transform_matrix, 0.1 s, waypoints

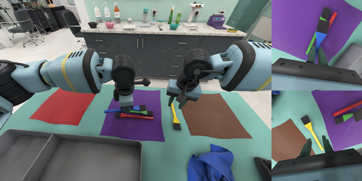R 472 -180 899, 1 0 -100, 30 95 1, 36. L 462 38 883, -1 0 -100, -99 -12 1, 11. Base. Head 0 46. Camera 212 0 1260, 70 0 -72, 0 -100 0
right matrix: -0.955 0.297 0.012 0.472 0.297 0.955 0.005 -0.180 -0.010 0.008 -1.000 0.899; gripper: 0.036
left matrix: 0.121 -0.993 -0.005 0.462 -0.993 -0.121 -0.002 0.038 0.001 0.006 -1.000 0.883; gripper: 0.011
base: 0.000 0.000 0.000
head: -0.001 0.801

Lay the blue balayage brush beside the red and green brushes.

right matrix: -0.992 0.128 0.012 0.472 0.128 0.992 0.004 -0.193 -0.011 0.005 -1.000 0.892
left matrix: -0.056 -0.998 -0.005 0.455 -0.998 0.056 -0.005 0.008 0.005 0.005 -1.000 0.871; gripper: 0.008
head: -0.006 0.800
